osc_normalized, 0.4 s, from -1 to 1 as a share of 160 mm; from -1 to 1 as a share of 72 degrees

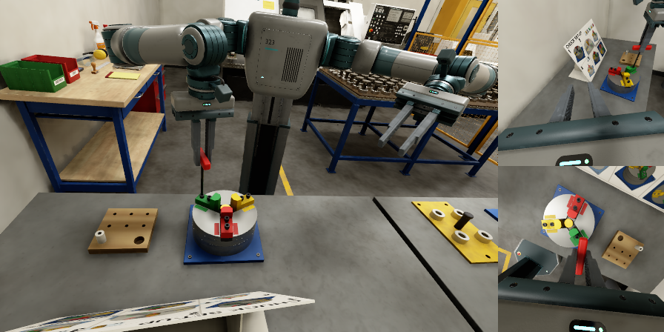R 650 -177 233, 0 0 -100, 52 -86 0, 17. L 658 247 352, 61 -57 -54, -68 -73 0, 32. Base. Camera 1147 -49 567, -83 -2 -56, -10 99 12

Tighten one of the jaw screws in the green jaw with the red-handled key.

[-0.004, 0.001, 0.000, -0.001, 0.000, 0.652, 1.00, 0.000, 0.000, 0.000, 0.000, 0.000, 0.000, 0.49, 0.000, 0.000, 0.000]
